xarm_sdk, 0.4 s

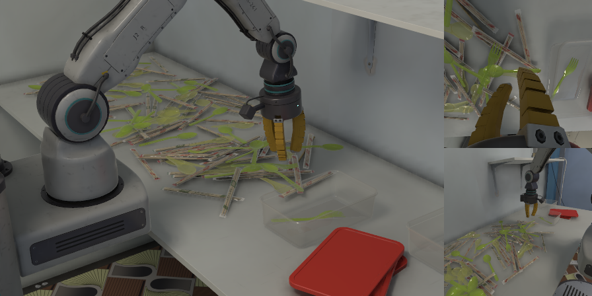R 517 -28 90, 9 -1 -100, 22 -97 3, 26. Camera -391 -1172 768, 50 76 -41, 83 -56 -3
arm.set_servo_cartesian([516.8, -27.7, 89.9, 178.4, -5.2, 13.0])
arm.set_gripper_position(219)

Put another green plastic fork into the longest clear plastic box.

arm.set_servo_cartesian([512.3, 71.8, 87.3, 179.5, -1.9, 15.6])
arm.set_gripper_position(207)
